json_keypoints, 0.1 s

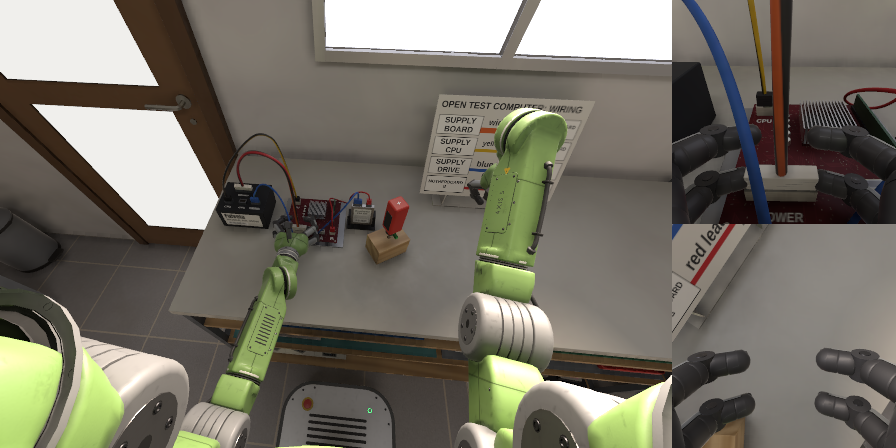R 548 -337 1082, 20 -28 -94, -82 -57 -1, 45, tips 18 -31 131, 18 30 131, -18 31 131, -18 -30 131. L 592 167 904, 95 1 -30, 0 -100 -2, 31, tips 19 23 130, 18 -24 131, -18 -33 132, -18 30 131. Base. Camera 101 6 1593, 58 5 -81, 9 -100 0
{"right": {"points": [523.5, -303.9, 1194.4, 574.3, -318.8, 1081.9, 521.0, -355.8, 1081.4], "thumb": [18.4, -30.7, 130.8], "index": [18.4, 30.3, 130.6], "middle": [-18.4, 30.6, 130.7], "ring": [-18.4, -30.2, 130.7]}, "left": {"points": [477.7, 166.4, 939.5, 592.3, 141.8, 903.4, 592.2, 192.9, 904.3], "thumb": [18.6, 23.3, 130.3], "index": [18.4, -23.8, 130.7], "middle": [-18.4, -32.9, 131.6], "ring": [-18.4, 29.9, 130.7]}, "base": [0.0, 0.0, 0.000]}

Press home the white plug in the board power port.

{"right": {"points": [525.6, -303.8, 1193.4, 576.2, -318.7, 1080.9, 523.0, -355.6, 1080.5], "thumb": [18.4, -31.0, 130.8], "index": [18.4, 30.0, 130.5], "middle": [-18.4, 30.7, 130.6], "ring": [-18.4, -30.2, 130.6]}, "left": {"points": [476.5, 168.4, 935.6, 590.7, 143.4, 898.2, 590.6, 194.5, 898.6], "index": [18.4, -24.0, 130.5], "middle": [-18.4, 3.2, 112.6], "ring": [-18.4, -2.8, 113.3]}, "base": [0.0, -0.1, 0.000]}
